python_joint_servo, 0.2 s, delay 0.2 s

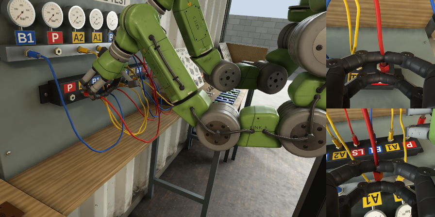R joints -38 38 40 72 100 150 57, 597 118 363, 61 12 -78, 0 99 15, 0, tips 19 -10 130, 18 0 129, -18 5 133, -18 -4 133. L joints 6 -3 67 76 134 134 36, 605 235 243, 57 -1 -82, 2 100 0, 0, tips 19 11 130, 18 -3 130, -18 -5 133, -18 5 132. Torso joints 664. Base. Camera 176 708 452, 37 -86 -36, -90 -43 10
right.servo_j([-0.669, 0.656, 0.707, 1.250, 1.750, 2.612, 0.999])
right.gripper.move(0.000)
right.move_thumb(0.019, -0.010, 0.130)
right.move_index(0.018, 0.000, 0.129)
right.move_middle(-0.018, 0.005, 0.133)
right.move_ring(-0.018, -0.004, 0.133)
left.servo_j([0.100, -0.057, 1.178, 1.325, 2.344, 2.335, 0.628])
left.gripper.move(0.000)
left.move_thumb(0.019, 0.011, 0.130)
left.move_index(0.018, -0.003, 0.130)
left.move_middle(-0.018, -0.005, 0.133)
left.move_ring(-0.018, 0.005, 0.132)
torso.move(0.664)
base.move(0.000, 0.000, 0.000)

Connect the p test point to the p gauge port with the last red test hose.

right.servo_j([-0.634, 0.725, 0.664, 1.188, 1.801, 2.615, 0.997])
right.move_thumb(0.018, -0.005, 0.127)
right.move_index(0.018, -0.008, 0.124)
right.move_middle(-0.018, -0.010, 0.124)
right.move_ring(-0.018, 0.010, 0.124)
left.servo_j([0.098, 0.027, 1.042, 1.288, 2.447, 2.202, 0.691])
left.gripper.move(0.001)
left.move_thumb(0.019, -0.002, 0.122)
left.move_index(0.018, 0.016, 0.115)
left.move_middle(-0.018, 0.020, 0.114)
left.move_ring(-0.018, -0.019, 0.114)
